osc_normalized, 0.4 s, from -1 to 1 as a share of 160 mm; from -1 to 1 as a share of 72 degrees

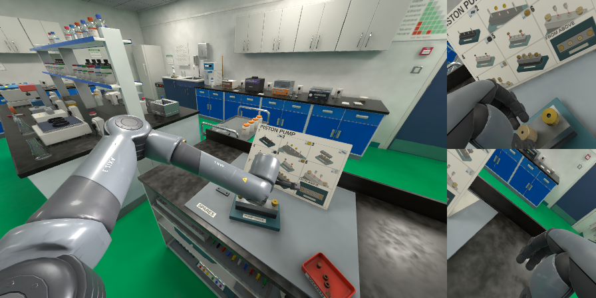R 489 -414 222, 0 1 -100, 97 -22 0, 56, tips 17 11 124, 27 83 125, 6 83 124, -16 83 121. L 564 51 121, -9 -2 -100, -99 -9 9, 25, tips 17 -26 123, 25 -67 124, 6 -67 125, -13 -40 67. Base. Camera 132 36 583, 78 34 -52, 40 -92 0

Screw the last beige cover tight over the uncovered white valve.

[0.000, 0.000, 0.000, 0.000, 0.000, 0.000, -0.16, 0.000, 0.000, 0.000, 0.000, 0.000, 0.000, 0.000, 0.000, 0.000, 0.000, 0.000, 0.000, 0.007, 0.010, -0.021, 0.002, 0.003, 0.445, 0.68, 0.000, 0.011, 0.001, -0.001, 0.013, 0.000, 0.000, 0.030, 0.000, 0.000, 0.000, 0.000, 0.000, 0.000, 0.000]
